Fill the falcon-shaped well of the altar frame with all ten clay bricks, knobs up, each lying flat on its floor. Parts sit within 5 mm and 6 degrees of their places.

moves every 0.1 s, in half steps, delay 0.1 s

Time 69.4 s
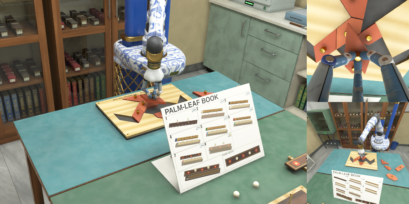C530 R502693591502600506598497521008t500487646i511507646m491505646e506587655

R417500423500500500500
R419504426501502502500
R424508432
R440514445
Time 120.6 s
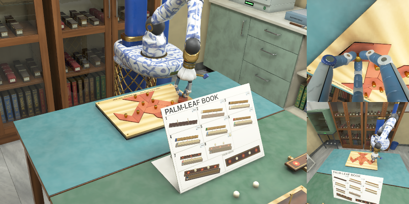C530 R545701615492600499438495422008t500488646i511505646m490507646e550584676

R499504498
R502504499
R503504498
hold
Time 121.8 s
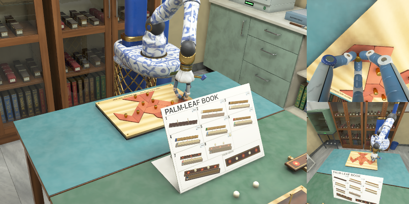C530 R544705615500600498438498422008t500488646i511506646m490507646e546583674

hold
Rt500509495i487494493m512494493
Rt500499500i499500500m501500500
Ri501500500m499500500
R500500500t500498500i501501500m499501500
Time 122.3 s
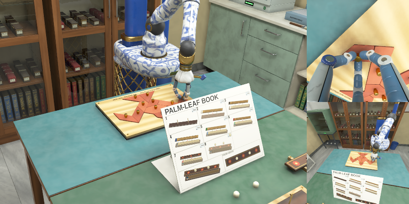C530 R544705615500600498438498422012t500486646i512507647m488508646e546583674

Ri501501499m499501499
Rt500498499i502501499m498501499
Rt500491500i509505499m492504500
Rt500485501i513508500m487507501
Rt500481501i516509501m484509501
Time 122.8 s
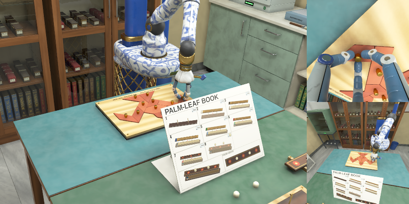C530 R544705615500600498438498422022t500481646i517509646m484510646e546583674

Rt500481501i516510501m483509501
Rt500481500i516510500m483509500
Rt500482500i517510500m483510500
hold
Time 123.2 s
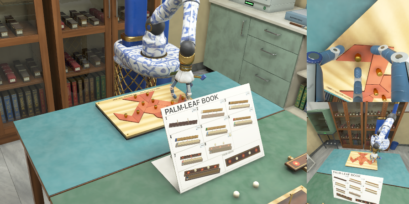C530 R544705615500600498438498422067t500457647i535521647m465520647e546583674

Rt500493500
hold
hold
R500496500
R500490500
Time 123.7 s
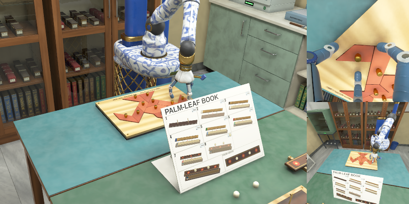C530 R544705615500600498438498422088t500448647i545526647m455526647e546583674

R500474500
R500452500
R500432500
R498420501
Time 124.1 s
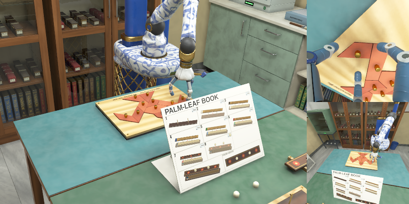C530 R544700615500600497438498422088t500448647i545526647m455526647e544580677

R498414501503500500500
R500414500506500501500
R499422498
R499436498503500500500
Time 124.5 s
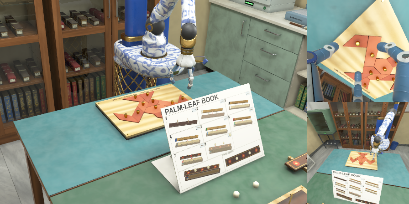C530 R544682615500600499438499422088t500448647i545526647m455526647e539574684

R500456500
hold
hold
R500500500
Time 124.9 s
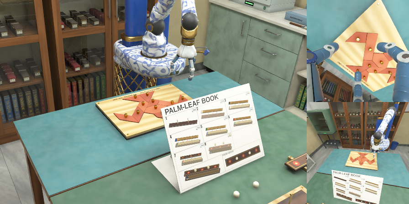C530 R544672615500600500438500422088t500448647i545526647m455526647e536571688

hold
hold
hold
hold
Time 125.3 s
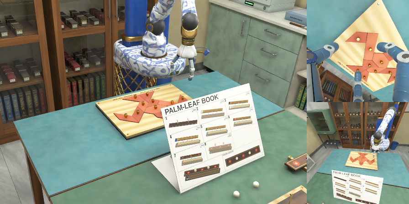C530 R544672615500600500438500422088t500448647i545526647m455526647e537571688

hold
hold
hold
hold
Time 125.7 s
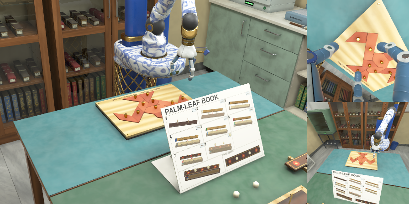C530 R544673615500600500438500422088t500448647i545526647m455526647e537571688

done
